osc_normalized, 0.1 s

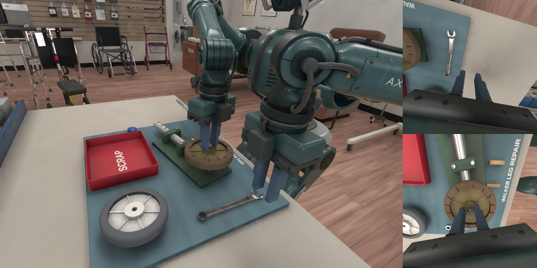R 410 154 106, 0 0 -100, -97 -26 0, 22. L 418 358 135, 0 0 -100, 0 100 0, 22. Base. Camera 649 541 382, -42 -76 -48, -89 46 5

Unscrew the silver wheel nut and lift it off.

[0.000, 0.000, 0.000, 0.000, 0.000, 0.000, 0.97, 0.000, 0.000, 0.000, 0.000, 0.000, 0.000, 0.60, 0.000, 0.000, 0.000]
